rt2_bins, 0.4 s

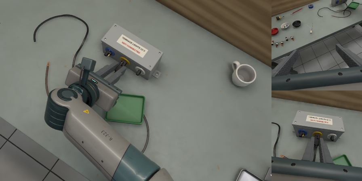R 547 -646 871, 54 -54 -64, -71 -71 0, 16. L 564 64 1030, 34 -67 -65, -90 -44 -1, 128. Camera 246 -586 1564, 31 -13 -94, -21 -98 7

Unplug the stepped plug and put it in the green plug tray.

0 110 144 129 128 128 128 255 126 129 128 128 128 128 0
